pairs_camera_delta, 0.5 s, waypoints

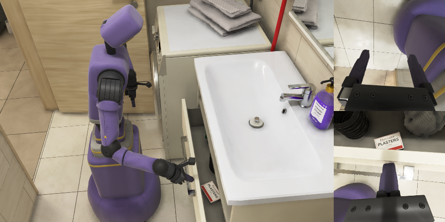R 101 291 1352, 71 39 59, 25 64 -72, 0. L -189 -59 1808, 5 74 67, 7 66 -74, 68. Camera 1299, -5 -74 -67

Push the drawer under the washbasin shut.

R: position x=+65 y=-5 z=+2 rotation rx=+1.5 ry=+6.2 rz=-3.6 | L: position x=+0 y=+0 z=+0
